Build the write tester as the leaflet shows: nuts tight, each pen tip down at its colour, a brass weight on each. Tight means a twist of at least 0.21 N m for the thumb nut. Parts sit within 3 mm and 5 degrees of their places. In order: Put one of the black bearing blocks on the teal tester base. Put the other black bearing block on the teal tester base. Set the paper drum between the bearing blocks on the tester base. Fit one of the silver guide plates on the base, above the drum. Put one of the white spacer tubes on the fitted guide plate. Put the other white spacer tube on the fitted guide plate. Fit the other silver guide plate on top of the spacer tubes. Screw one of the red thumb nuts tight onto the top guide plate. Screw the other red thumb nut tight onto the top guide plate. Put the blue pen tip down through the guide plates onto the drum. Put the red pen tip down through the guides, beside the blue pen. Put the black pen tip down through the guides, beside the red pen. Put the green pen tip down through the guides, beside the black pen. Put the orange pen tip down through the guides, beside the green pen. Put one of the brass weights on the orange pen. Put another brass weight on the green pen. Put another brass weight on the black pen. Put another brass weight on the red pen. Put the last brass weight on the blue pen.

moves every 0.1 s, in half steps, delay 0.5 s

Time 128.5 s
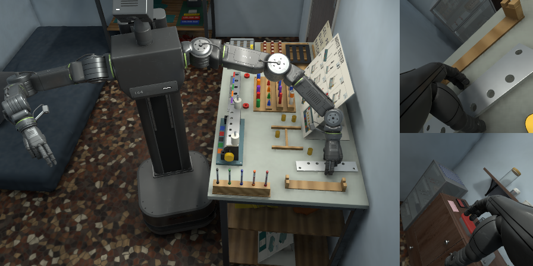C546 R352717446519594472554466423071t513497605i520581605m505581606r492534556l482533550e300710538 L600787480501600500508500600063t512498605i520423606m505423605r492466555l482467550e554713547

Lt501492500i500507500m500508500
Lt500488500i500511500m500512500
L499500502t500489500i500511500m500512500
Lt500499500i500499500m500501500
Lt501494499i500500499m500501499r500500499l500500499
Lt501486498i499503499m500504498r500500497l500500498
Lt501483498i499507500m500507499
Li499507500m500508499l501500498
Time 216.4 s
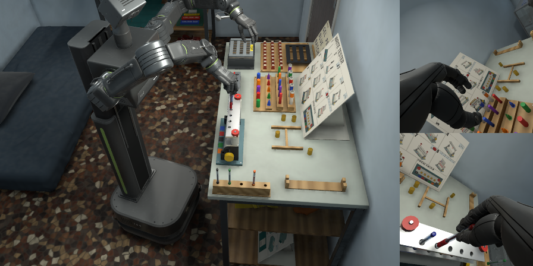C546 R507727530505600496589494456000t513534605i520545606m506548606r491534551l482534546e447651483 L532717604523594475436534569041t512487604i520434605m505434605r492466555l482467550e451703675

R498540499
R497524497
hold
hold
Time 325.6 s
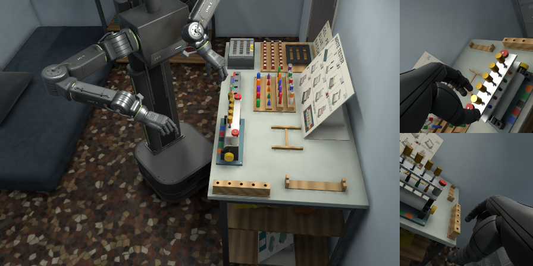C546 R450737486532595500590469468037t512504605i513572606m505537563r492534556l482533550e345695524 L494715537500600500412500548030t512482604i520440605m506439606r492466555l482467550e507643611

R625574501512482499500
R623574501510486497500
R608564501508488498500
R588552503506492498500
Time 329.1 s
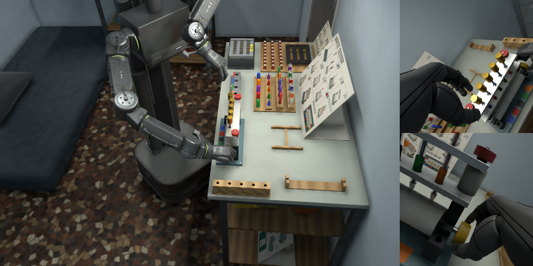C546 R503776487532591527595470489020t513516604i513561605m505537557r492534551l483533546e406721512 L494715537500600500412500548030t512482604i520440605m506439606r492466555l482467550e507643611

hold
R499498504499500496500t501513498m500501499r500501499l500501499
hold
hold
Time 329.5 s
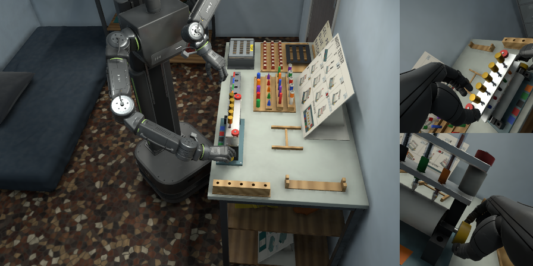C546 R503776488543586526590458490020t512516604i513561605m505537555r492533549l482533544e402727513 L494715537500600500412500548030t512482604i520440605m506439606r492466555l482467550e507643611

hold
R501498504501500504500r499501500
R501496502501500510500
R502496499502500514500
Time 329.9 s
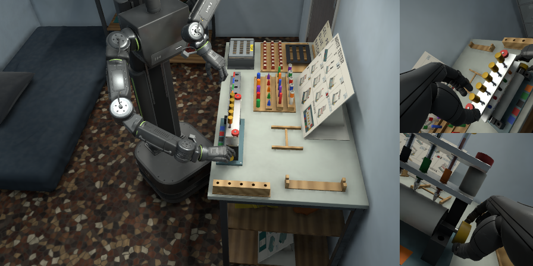C546 R503776488548584526588453490020t512516604i513562605m505537553r492535547l482534543e401731514 L494715537500600500412500548030t512482604i520440605m506439606r492466555l482467550e507643611

R501496498501500518500
R501496498500500516500
R501496498500500515500
hold
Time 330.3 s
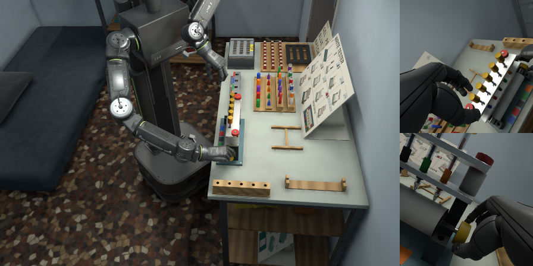C546 R503776488547584526588454490021t512516604i513562605m505538553r492535547l482535543e401731514 L494715537500600500412500548030t512482604i520440605m506439606r492466555l482467550e507643611

hold
hold
hold
Rt500510498i500490498
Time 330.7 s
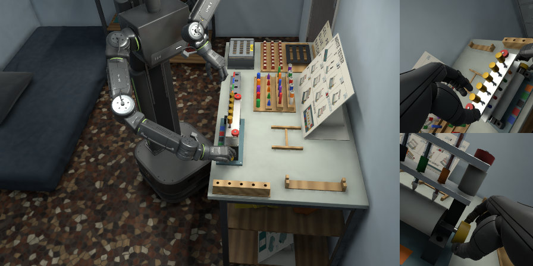C546 R503776487539588526592462489021t513516604i513561605m505538553r491536547l482535543e403727513 L494715537500600500412500548030t512482604i520440605m506439606r492466555l482467550e507643611

Rt500504500i500497500
Rt500499500i500501500
Rt500499500i501501500
R499498502t500498500i500502500
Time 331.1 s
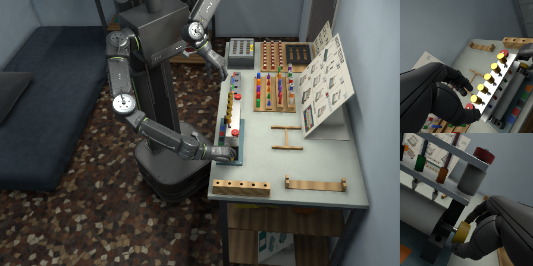C546 R503776487537589527593465489021t513516604i513561605m505538553r491536547l482535543e404726513 L494715537500600500412500548030t512482604i520440605m506439606r492466555l482467550e507643611

Rt500498500i500502500
Rt500494500i500505500m500500501r500499501l500500501
Rt500492500i500508500m500499505r500499504l501498502
Ri500507500m500500505r500499503l500499504
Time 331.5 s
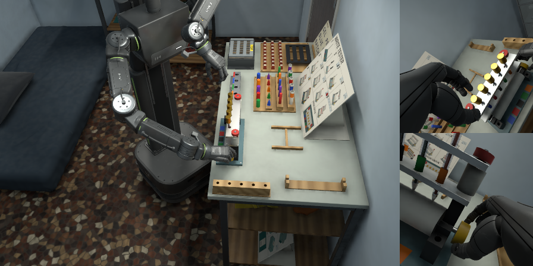C546 R503776487537589526593465489023t513515605i513563605m505538553r491536547l482535543e404726513 L494715537500600500412500548030t512482604i520440605m506439606r492466555l482467550e507643611

Rm500500505r500499506l500499503
Rm500500505
Rl500500503
Ri500501500r500500502
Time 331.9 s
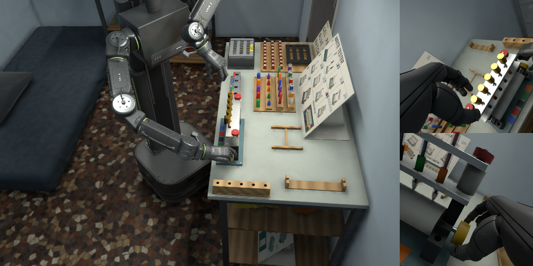C546 R503776487537589526593465489029t513511605i513567605m505538553r491535548l482535543e404726513 L494715537500600500412500548030t512482604i520440605m506439606r492466555l482467550e507643611

Rm500500501
R499494502l501500501
R491478496
R483460490
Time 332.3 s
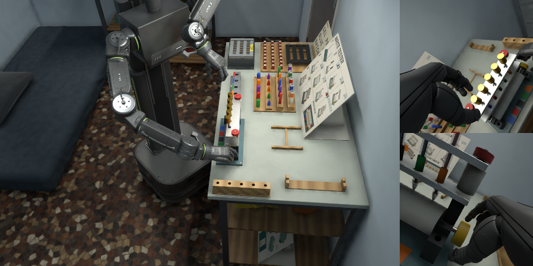C546 R503776487537589526593465489036t513506605i513572605m505537560r491534554l482533547e404726513 L494715537500600500412500548030t512482604i520440605m506439606r492466555l482467550e507643611

R472444487l500500501
R461434486
R442426487
R426422489
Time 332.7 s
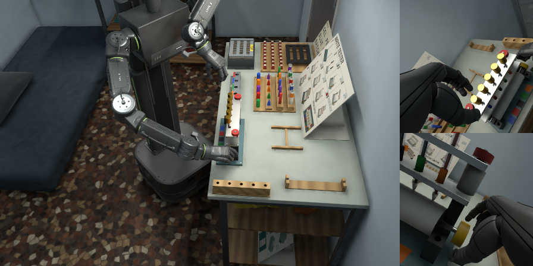C546 R502776487537589527593465489037t513505605i513573605m505537562r491534555l482533549e404726513 L494715537500600500412500548030t512482604i520440605m506439606r492466555l482467550e507643611

R412418489
R404418491e408452497
R402418490
R404422491
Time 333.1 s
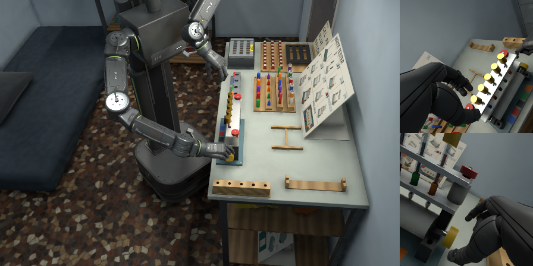C546 R498767484537589526593465489037t513505605i513573605m505537562r491534555l482533550e399721511 L494715537500600500412500548030t512482604i520440605m506439606r492466555l482467550e507643611

R417434494
R437448497
R463466500
R482482501
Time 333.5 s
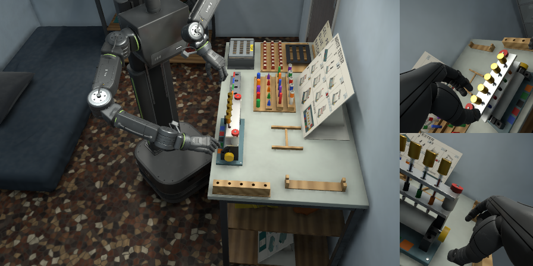C546 R484754482537589526593464489037t513505605i513573605m505537562r491534555l482533550e385714509 L494715537500600500412500548030t512482604i520440605m506439606r492466555l482467550e507643611

hold
hold
hold
R522516506501500502500t500502500i500498500
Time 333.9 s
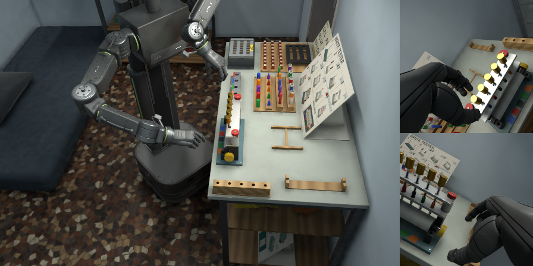C546 R471744481537589526593464489037t513505605i513573605m505537562r491534555l482533550e372709511 L493715537500600500412500548030t512482604i520440605m506439606r492466555l482467550e507643611

R544534509t500503500i500496500
R570552512501500504500t500508500i500491500m500500499r500500498l501500498
R585564514t500501500i500498500m500500501r501500500l501500500
R594570515499500504500i499502500r500500501e595528490
R596572517m500500501r500500501
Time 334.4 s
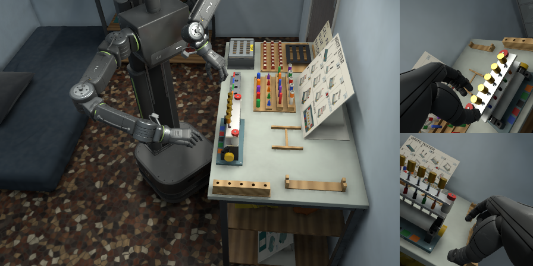C546 R469743480537589526593465489037t513505605i513573605m505537562r491534555l482533550e370708511 L494715537500600500412500548030t512482604i520440605m506439606r492466555l482467550e507643611

R594572515499502504500i500503500
R585570516
R567564517
R549554518
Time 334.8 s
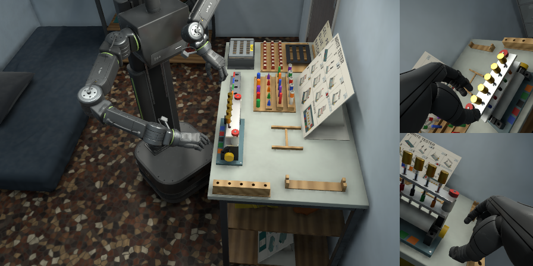C546 R478750481535589527594466489029t513510605i513566605m505537562r492534554l482533549e379711509 L494715537500600500412500548030t512482604i520440605m506439606r492466555l482467550e507643611

R533546516
R525542516
R521542515
R516538514
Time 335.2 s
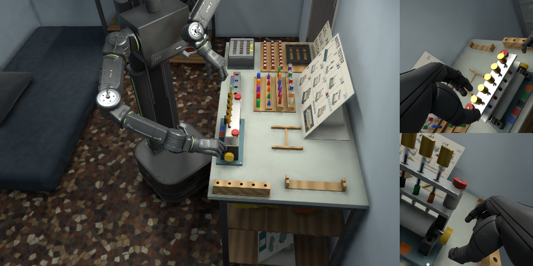C546 R494762483533590528594469489033t513508605i513571605m505537563r492534556l483533550e394717509 L494715537500600500412500548030t512482604i520440605m506439606r492466555l482467550e507643611

R510526512
hold
R502502506
Rt500503500i500497500
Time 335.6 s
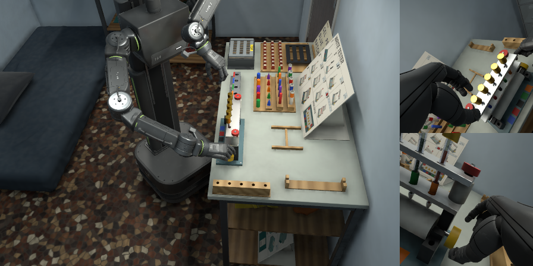C546 R500771486533590527594469489033t513508605i513571605m505537563r492534556l483533550e402722511 L494715537500600500412500548030t512482604i520440605m506439606r492466555l482467550e507643611

Rt500508500i500492500
R501498502501500502500t500512500i500488500
Rt500504500i500494500
R499498502t500505499i500495499m500500499r500500499l500500499
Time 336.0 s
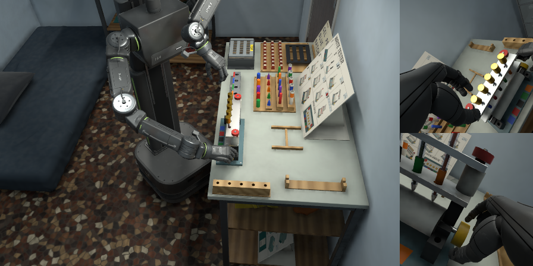C546 R503776487533590527594469488033t513508605i513571605m505537563r492534556l483533550e405725513 L494715537500600500412500548030t512482604i520440605m506439606r492466555l482467550e507643611

Rt500509498i501492498m500500497r500500497l500500498
Rt500513497i501488497
Rm500500497l500500498
R499498502499500498500t500513498i501487498m500500497r500500498l500500498
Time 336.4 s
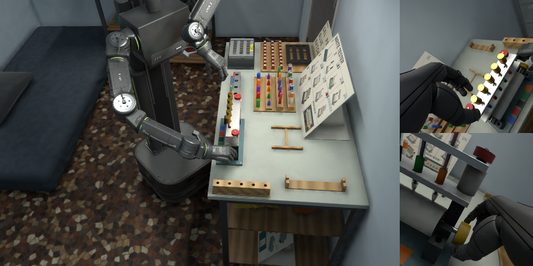C546 R503776487533590527594469488023t513514605i513564605m505537563r492534556l483533550e405725513 L494715537500600500412500548030t512482604i520440605m506439606r492466555l482467550e507643611

R499498502498500494500t501513498r500500498
R499498502499500490500m500500497r500500498l501500498
R497498503498500486500r500500498
R497500503498500484500
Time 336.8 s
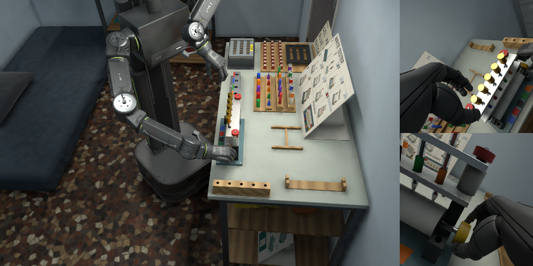C546 R503776487533590528595469488020t513516604i513562605m505537560r492534553l482533548e405725513 L494715537500600500412500548030t512482604i520440605m506439606r492466555l482467550e507643611

R497500503498500484500m500500498r500500498l500500498e493514504
R499498502498500486500
hold
R499498502498500494500m500501498r500501499l500501499
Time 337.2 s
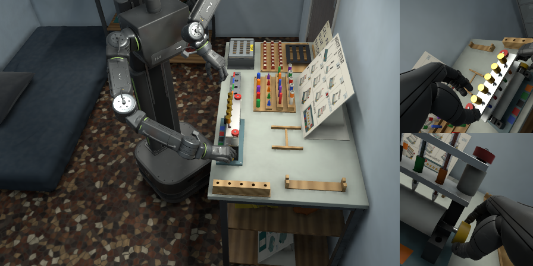C546 R503776487535590527594467489020t513516604i513562605m505537557r492534551l482533546e404726513 L494715537500600500412500548030t512482604i520440605m506439606r492466555l482467550e507643611

R499498502499500496500
hold
hold
Rr499501499l500501499
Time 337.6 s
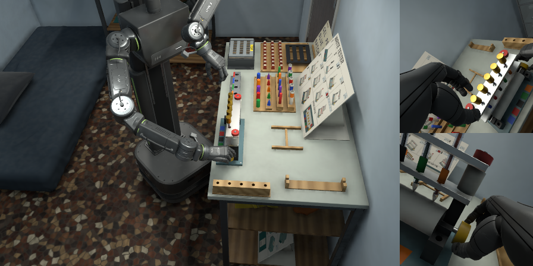C546 R502776487542587526591459489020t513516604i513562605m505537555r492533549l482533544e402728513 L494715537500600500412500548030t512482604i520440605m506439606r492466555l482467550e507643611

hold
hold
R501498504501500502500
R501498504500500506500
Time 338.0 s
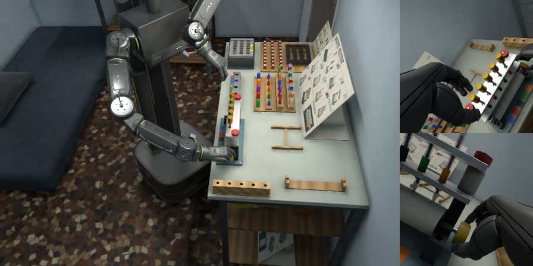C546 R502776487545586526589456489021t513516604i513562605m505538553r492534548l482534543e401729514 L494715537500600500412500548030t512482604i520440605m506439606r492466555l482467550e507643611

R501498504500500508500
R501498504501500510500
R501498504500500508500
R502498506500500506500
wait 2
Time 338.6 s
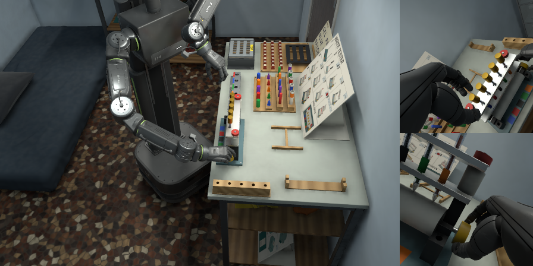C546 R502776487544586526590457489021t513516604i512562605m505538553r491535547l482535543e402729514 L494715537500600500412500548030t512482604i520440605m506439606r492466555l482467550e507643611

hold
hold
R499498504501500502500
hold
